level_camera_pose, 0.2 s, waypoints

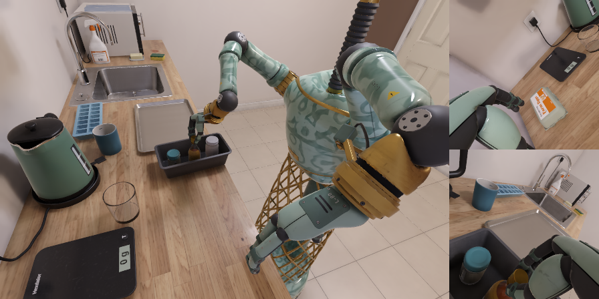R -80 446 592, -22 97 -14, -57 -1 82, 14, tips 14 23 105, 17 50 106, 3 50 105. L 98 286 144, 0 100 0, 94 0 33, 81, tips 13 10 103, 18 -89 104, 3 -89 105. Camera 563, 3 64 77, 100 -5 0
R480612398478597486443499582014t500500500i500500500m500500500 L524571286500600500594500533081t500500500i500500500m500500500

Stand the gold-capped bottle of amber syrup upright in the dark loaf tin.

R480610398478597486443500582018t500497500i500503500m500503500 L523576289492600497597509522058t500484501i500517501m500516500
